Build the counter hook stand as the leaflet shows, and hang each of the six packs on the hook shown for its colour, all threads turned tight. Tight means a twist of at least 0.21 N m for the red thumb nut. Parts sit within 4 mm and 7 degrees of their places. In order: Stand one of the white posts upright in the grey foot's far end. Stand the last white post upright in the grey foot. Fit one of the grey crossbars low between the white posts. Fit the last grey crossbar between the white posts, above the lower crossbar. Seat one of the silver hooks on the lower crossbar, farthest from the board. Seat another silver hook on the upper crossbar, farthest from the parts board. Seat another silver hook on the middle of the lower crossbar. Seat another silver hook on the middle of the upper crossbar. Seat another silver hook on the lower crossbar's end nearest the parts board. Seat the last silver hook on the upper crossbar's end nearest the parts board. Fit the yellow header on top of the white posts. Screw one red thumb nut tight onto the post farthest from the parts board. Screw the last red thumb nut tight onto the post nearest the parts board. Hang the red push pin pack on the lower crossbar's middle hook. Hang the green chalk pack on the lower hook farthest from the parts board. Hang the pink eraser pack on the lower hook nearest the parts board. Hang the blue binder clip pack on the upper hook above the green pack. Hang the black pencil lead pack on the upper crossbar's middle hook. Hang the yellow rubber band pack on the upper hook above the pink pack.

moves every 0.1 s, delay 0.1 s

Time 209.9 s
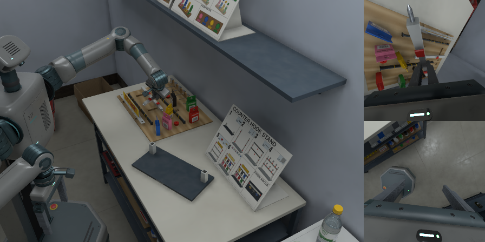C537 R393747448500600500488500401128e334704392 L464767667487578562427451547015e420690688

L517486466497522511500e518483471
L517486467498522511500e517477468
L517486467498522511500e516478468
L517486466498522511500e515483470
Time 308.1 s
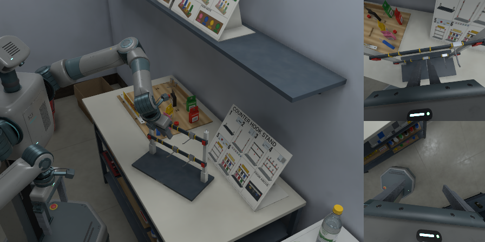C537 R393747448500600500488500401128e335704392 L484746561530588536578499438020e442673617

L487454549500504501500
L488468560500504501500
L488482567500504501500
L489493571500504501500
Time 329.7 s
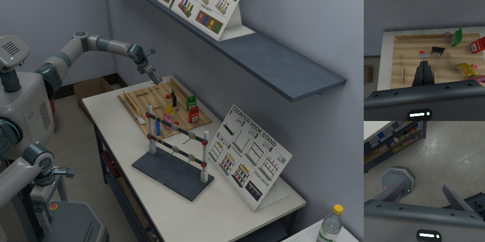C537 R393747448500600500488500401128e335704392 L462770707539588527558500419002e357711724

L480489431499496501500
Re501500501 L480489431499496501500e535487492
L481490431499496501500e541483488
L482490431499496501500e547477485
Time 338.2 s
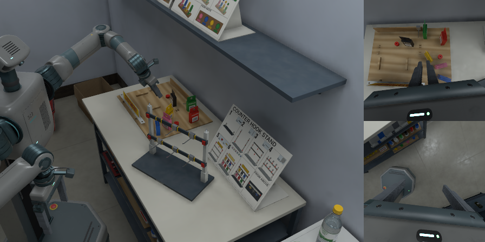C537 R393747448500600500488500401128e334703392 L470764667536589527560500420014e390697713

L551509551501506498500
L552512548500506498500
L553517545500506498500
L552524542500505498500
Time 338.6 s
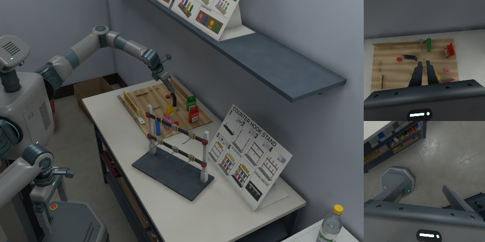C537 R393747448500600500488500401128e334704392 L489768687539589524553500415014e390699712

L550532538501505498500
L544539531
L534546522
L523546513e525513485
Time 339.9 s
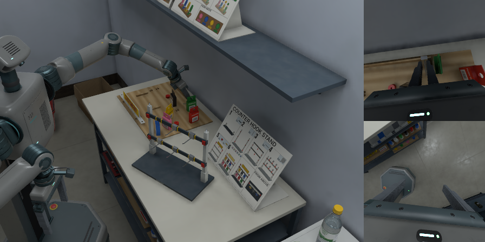C537 R393747448500600500488500401128e334704392 L510792702541588523549499413014e403705705

L500499498
hold
hold
L499498499
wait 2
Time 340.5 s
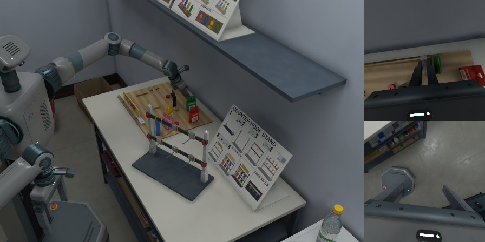C537 R393747448500600500488500401128e334704392 L510792701541588523549499413014e403705705

L499499500
L499503500
L499511501500501500500
L499519501
L499524500
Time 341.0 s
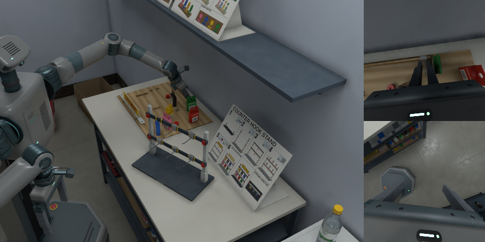C537 R393747448500600500488500401128e334704392 L510794701541588522549499413014e403706705

L499521500
L499513500
L499505500
hold
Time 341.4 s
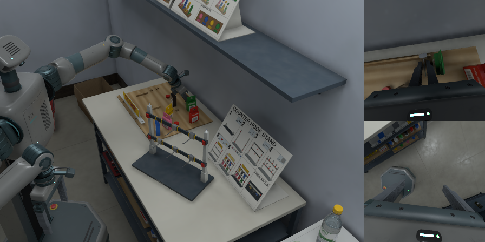C537 R393747448500600500488500401128e334704392 L510801702541588522548499412014e405709704

L499499500500500500486
L499499500
hold
hold
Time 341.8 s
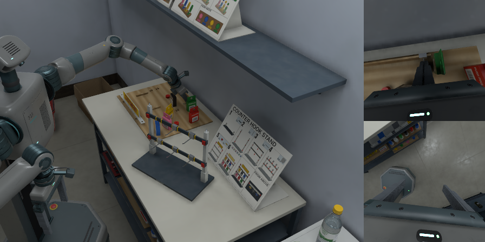C537 R393747448500600500488500401128e334704392 L510801702541588522548499412002e405709704

L499495500
L499486500
L499471499
L498454498
L495441493e489477506
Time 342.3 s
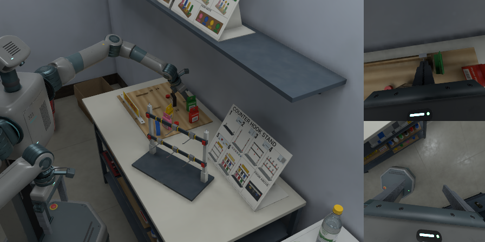C537 R393747448500600500488500401128e334704392 L510796702541588522548499412002e404708705

L489435487
L484434478
L480438469500499500500
L479442461500498500500
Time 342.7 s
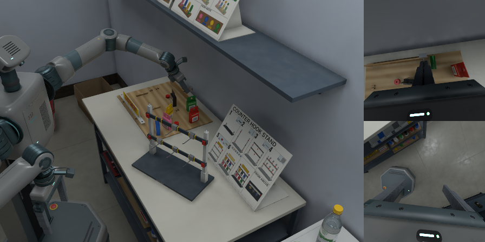C537 R393747448500600500488500401128e334704392 L506775697542588522548499412002e399700708

L477447455500496501500
L478451449500495501500
L478456445500494501500e513476487
L479460441500493501500
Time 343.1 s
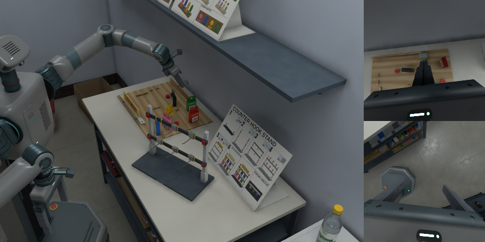C537 R393747448500600500488500401128e334704392 L499758682541588524552499414002e397695708

L480464439500493501500
L481467437500493501500
L482470435500493501500
L483473433499493501500e531471465
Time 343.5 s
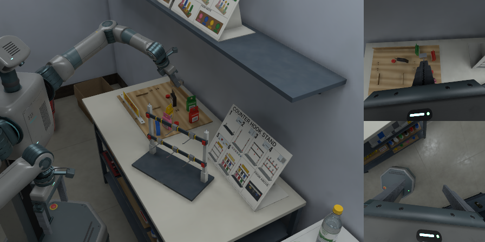C537 R393747448500600500488500401128e335704392 L493746662539588527558499419002e403687702

L484475432499493501500
L483476432500494501500
L483479432500494500500
L482482432500494500500
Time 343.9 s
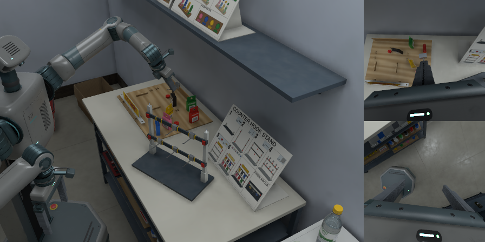C537 R393747448500600500488500401128e335704392 L488738640536589530564500424002e413677690

L481484432499493500500e530476448
L480486432500493500500e528476445
L480488431500493500500e526477442
L478491431500494500500e525481440
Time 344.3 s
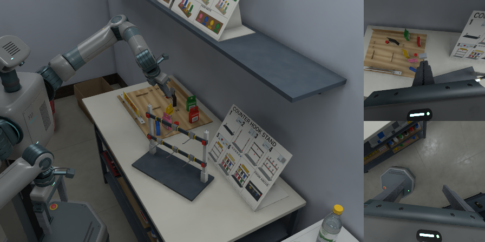C537 R393747448500600500488500401128e334704392 L482733617534588533570500429002e423669674

L477494432500494500500e523484439
L475497433500494500500e521487437
L473501433499493500500e519490436
L473507437499494500500e516494438
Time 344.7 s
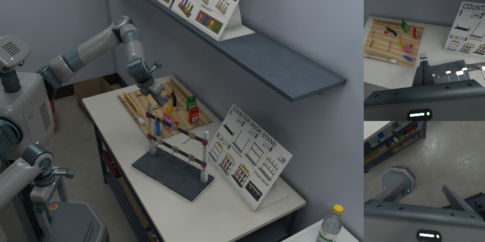C537 R393747448500600500488500401128e334704392 L475731594531588535575500434002e431663654

L475515444499495500500
L481521459500497500500
L490522479
L498518494
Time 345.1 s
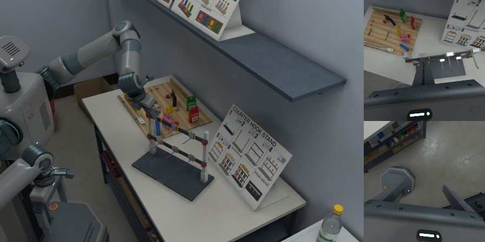C537 R393747448500600500488500401128e335704392 L468737575529588538579500439002e436663633

L501511502
L500505503499500500500
hold
hold
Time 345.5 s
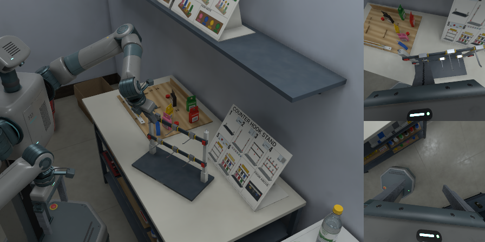C537 R393747448500600500488500401128e335704392 L468740575529588537579500439002e437664633

hold
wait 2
L499499502
L499499503
hold
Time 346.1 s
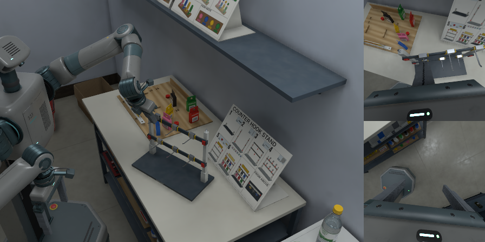C537 R393747448500600500488500401128e334704392 L468740575529588537579500439002e437664634

hold
hold
L500501502
L501502503
L502503504
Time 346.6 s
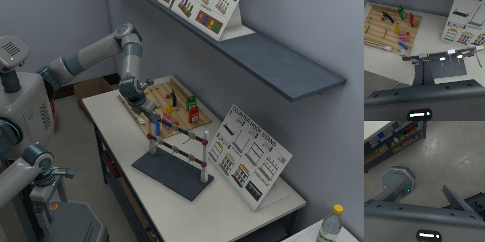C537 R393747448500600500488500401128e335704392 L468740576529588537579500439002e437664634

L502502505
L503501506
L503501506
L502503505
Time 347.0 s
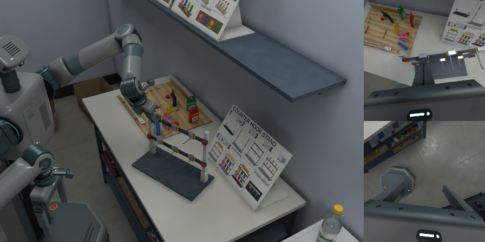C537 R393747448500600500488500401128e335704392 L469741577529588537579500439002e437665635

L501505503
L500508502
L500509502
L499510501
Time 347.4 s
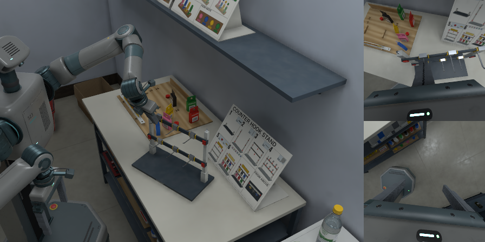C537 R392747448500600500488500401128e335704392 L470743577529589537579500439002e438667636

L498509501
L498507501
hold
L499501501
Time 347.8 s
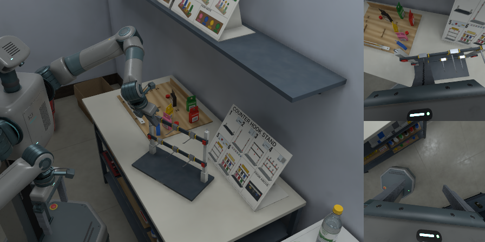C537 R393747448500600500488500401128e335704392 L469746577529588537579500439002e439668635

L499501501500500500500
hold
hold
L499501501500500500518
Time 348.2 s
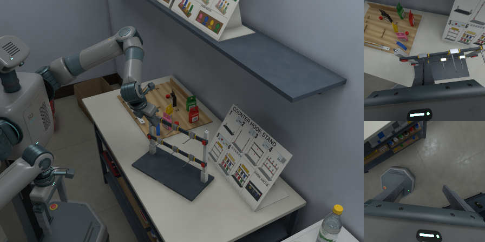C537 R392747448500600500488500401128e335704392 L469746577529588537579500439002e439668635

hold
hold
hold
L498493500
L497485499
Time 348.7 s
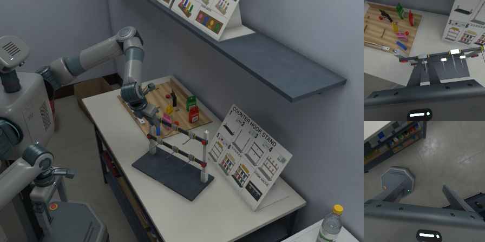C537 R393747448500600500488500401128e335704392 L469746577529588537579500439020e439668635

L491474499499499500500
L479464502
L465466512497496500500e485476518
L454477526493492498500e482481536
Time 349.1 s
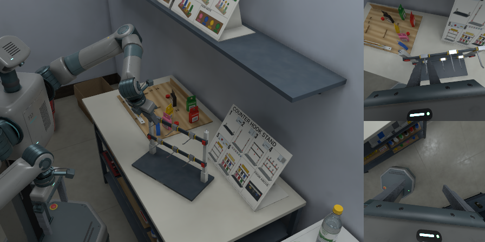C537 R393747448500600500488500401128e334704392 L466738577529588537580499439020e436662637

L450493539489488498500e480491554
L451506550486485498500
L456514556485483499500
L462518560484482499500
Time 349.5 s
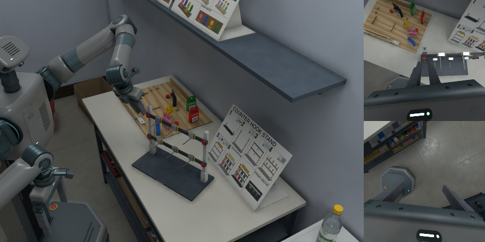C537 R392747448500600500488500401128e335704392 L452735587528591531585491448020e430660650

L468520562484481499500
L473522564484481500500e457534586
L477524565485481501500e450541585
L481525565485481501500e441545582
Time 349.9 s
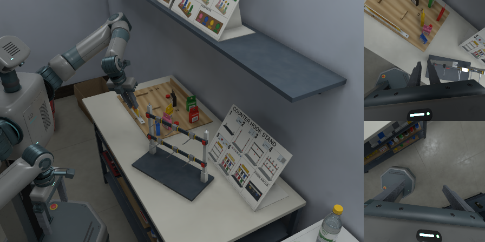C537 R393747448500600500488500401128e334704392 L441741607525595519593482470020e419668679

L484525565486481501500
L486525565486481502500
L488526565486482502500
L489527565486481503500
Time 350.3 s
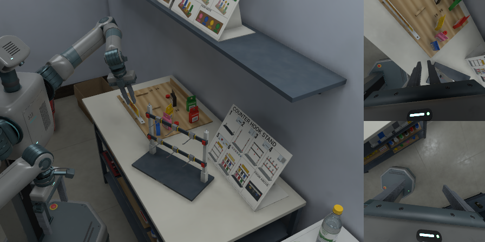C537 R393747448500600500488500401128e334704392 L436750628521598507598480494020e398684705

L490527565487481503500
L491528565487481504500
L491529564487481504500
L491530563487481505500
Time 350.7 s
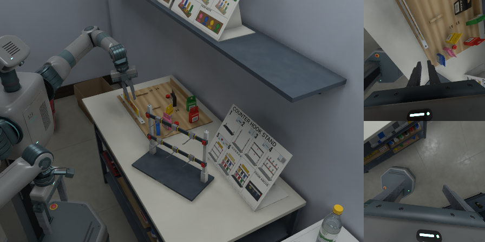C537 R392747448500600500488500401128e334704392 L433759650517598495597485518020e371703720

L490532562488481505500e436534509
L490534561488482505500e444532504
L489536556490485505500
L489537550494490503500
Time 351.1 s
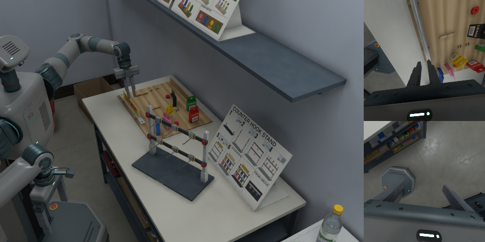C537 R393747448500600500488500401128e334704392 L430769670513598483592495540020e349715724

L490535539
L492529526
L496519514500499500500
L497510506
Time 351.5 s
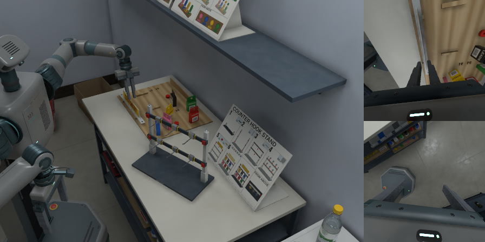C537 R393747449500600500488500401128e335703392 L427781685512597478588500548020e338721724

L499504502
hold
hold
hold
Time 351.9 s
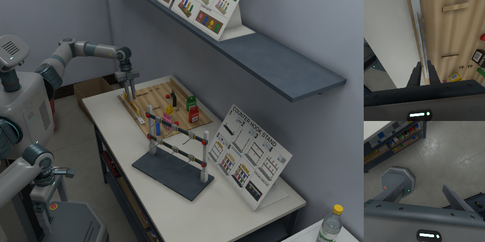C537 R393747448500600500488500401128e335703392 L426784686512597478588500548020e337721724

hold
hold
L499498499
L499498498
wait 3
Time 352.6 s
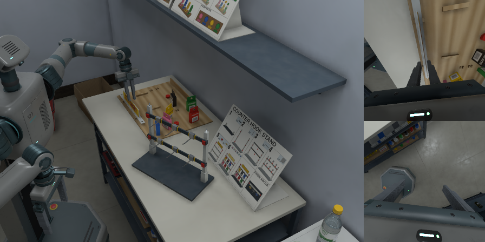C537 R393747448500600500488500401128e335703392 L426784686512597478588500548020e337721724

L500505499
L500511499
L500519499e502501500
L500523500e501502500
L499523500e501502500
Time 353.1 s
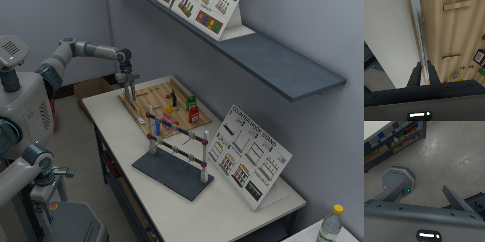C537 R393747448500600500488500401128e335704392 L427787685512597478588500548020e337721724

L499519500e501501500
L499512500
hold
L499501500
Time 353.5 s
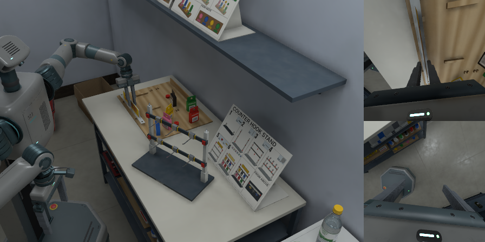C537 R393747448500600500488500401128e335704392 L427794685512597478588501548020e338721724

L499500500501500500480
hold
hold
L499499499
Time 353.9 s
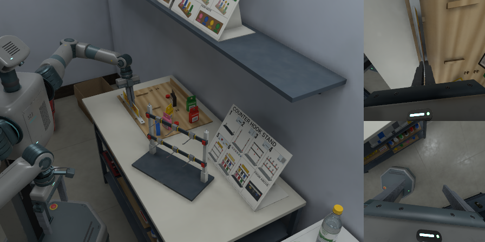C537 R393747448500600500488500401128e335704392 L427795686512597479588500548003e338721724

L499497499
L499490499
L501480498
L505467489
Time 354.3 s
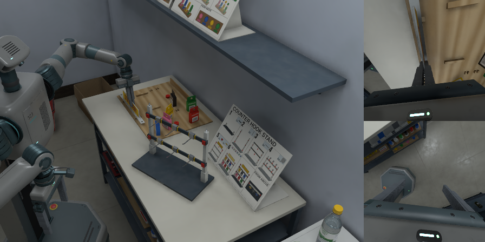C537 R393747448500600500488500401128e335704392 L427794685512597479588500548003e338721724

L511459477500499500500
L519456464500498500500
L524458454500497500500
L528460449500496500500
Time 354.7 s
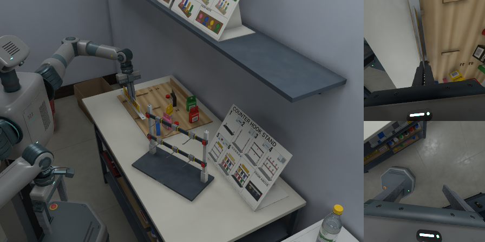C537 R392747449500600500488500401128e335704392 L430782679512597479587500549003e343718725

L529462447500495500500
L529462447500494500500
L529462447500494500500
L529462447500494500500e557465484
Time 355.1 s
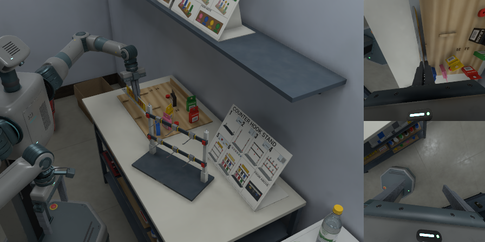C537 R393747448500600500488500401128e335704392 L440770663513597480584500554003e361710723

L530462448499494499500
L530461448499494499500
L530460449500494500500
L530460448500495500500
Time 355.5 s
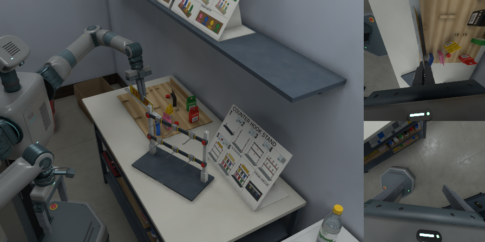C537 R393747448500600500488500401128e335704392 L451756643514597481580500561003e384695715

L530460449500495500500
L530461449500494499500e548463462
L530461449500494499500e545462459
L530461448500494499500e542463457
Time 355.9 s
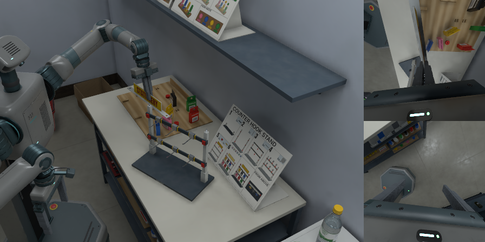C537 R393747448500600500488500401128e335704392 L462743626515597482575500566003e401683703

L530461448499494499500e540465454
L531461448499494499500e538467451
L531462448499494499500e535469449
L531464448500494499500
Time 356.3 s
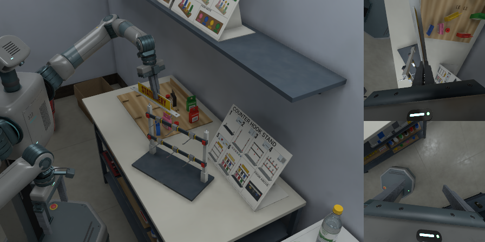C537 R393747448500600500488500401128e334704392 L471732611516597483571500570003e411674692

L531465447500494499500
L532466446500495499500
L532468445500495499500
L533473444499495499500
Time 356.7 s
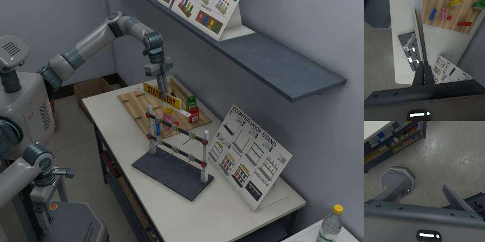C537 R393747448500600500488500401128e334704392 L482721594517597484566500575003e421665673

L532478444499494499500
L530487447e522491438
L527497453
L519507467500499499500
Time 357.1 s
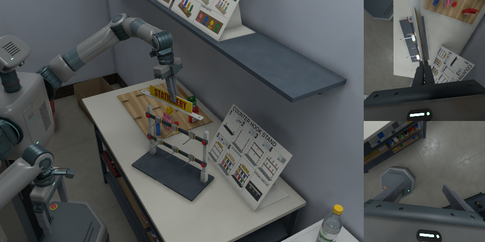C537 R393747448500600500488500401128e334704392 L493713575518597485562501579003e430660652

L511512481
L505510493
L501505499
hold
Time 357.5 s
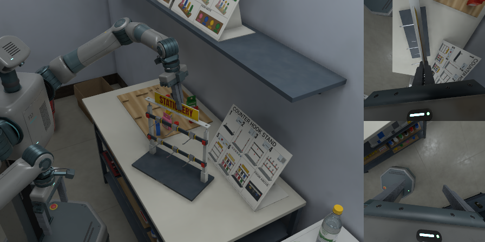C537 R393747448500600500488500401128e334704392 L499716566519597485561500579003e434661643

hold
hold
hold
hold
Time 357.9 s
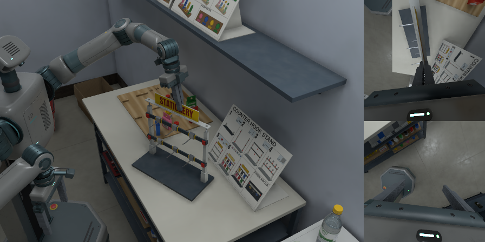C537 R393747448500600500488500401128e334704392 L499717565519597485561500579003e434661643

L499499502
L499499504
hold
hold
hold
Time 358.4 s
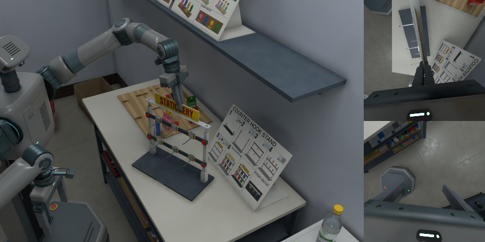C537 R393747448500600500488500401128e334704392 L499717566519597485561500579003e434661643

hold
L499500501
L499502500
L499504500499500499500
L499505500
L499508501
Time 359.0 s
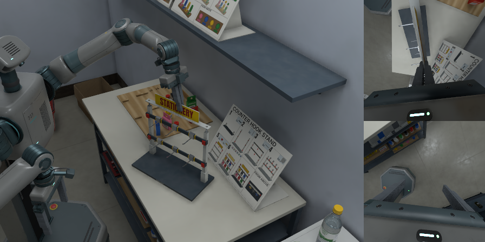C537 R393747448500600500488500401128e334704392 L499718566520597485561500579003e434662643

L499511501
L499511501
L499509501
L499507501
